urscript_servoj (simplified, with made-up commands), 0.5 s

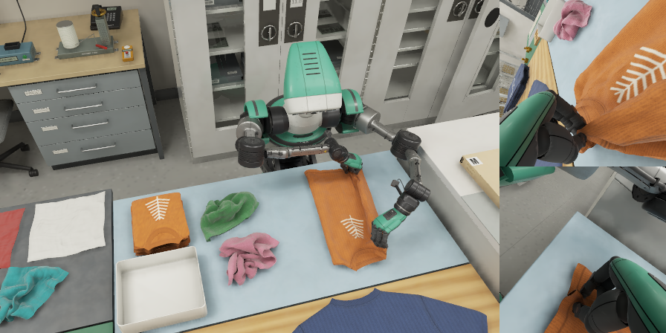R joints 132 17 -98 118 106 -40 7, 332 155 814, -8 2 -100, -5 100 2, 0, tips 16 41 122, 17 56 124, 7 45 63, -10 42 56, -22 42 51. L joints 112 32 -72 61 105 -73 -64, 721 124 865, 29 2 -96, -6 100 0, 0, tips 10 -49 120, 18 -58 125, 2 -58 126, -12 -51 121, -28 -53 109. Torso joints 76. Base. Camera 1444 -477 2077, -69 13 -71, 19 98 -1
right: servoj([2.3068, 0.2885, -1.7185, 2.0606, 1.8545, -0.7040, 0.1256])
right: rq_move(255)
right: set_thumb([0.016, 0.041, 0.122])
right: set_index([0.017, 0.056, 0.124])
right: set_middle([0.007, 0.045, 0.063])
right: set_ring([-0.010, 0.042, 0.056])
right: set_little([-0.022, 0.042, 0.051])
left: servoj([1.9485, 0.5530, -1.2487, 1.0688, 1.8286, -1.2791, -1.1252])
left: rq_move(255)
left: set_thumb([0.010, -0.049, 0.120])
left: set_index([0.018, -0.058, 0.125])
left: set_middle([0.002, -0.058, 0.126])
left: set_ring([-0.012, -0.051, 0.121])
left: set_little([-0.028, -0.053, 0.109])
set_torso([0.076])
set_base([0.000, 0.000, 0.0000])

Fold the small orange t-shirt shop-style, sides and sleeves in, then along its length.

right: servoj([2.3142, 0.3103, -1.6911, 2.0703, 1.8774, -0.7303, 0.1179])
right: set_thumb([0.020, 0.071, 0.106])
right: set_index([0.023, 0.025, 0.106])
right: set_ring([-0.010, 0.043, 0.056])
left: set_thumb([0.020, -0.075, 0.105])
left: set_index([0.020, -0.037, 0.117])
left: set_middle([0.005, -0.046, 0.120])
left: set_little([-0.028, -0.054, 0.109])
